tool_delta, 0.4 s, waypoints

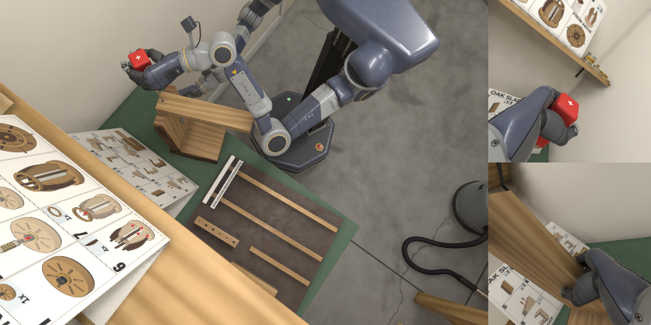R -249 1094 439, -23 24 -94, -97 0 24, 22, tips 15 26 125, 21 63 125, 4 63 125, -13 64 121, -28 63 109. L -286 702 432, -88 23 42, 44 1 90, 11, tips 16 -27 123, 22 -60 124, 4 -47 122, -13 -53 121, -27 -70 108. Base. Camera 2103, 0 97 24, 100 0 0

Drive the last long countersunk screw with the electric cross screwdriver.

R500500499498500499485t504534487i499483494m501491496r501496499l500498500 L490500503500499500489t500477494i499507498m500501500r500502500l501502500 B500500500
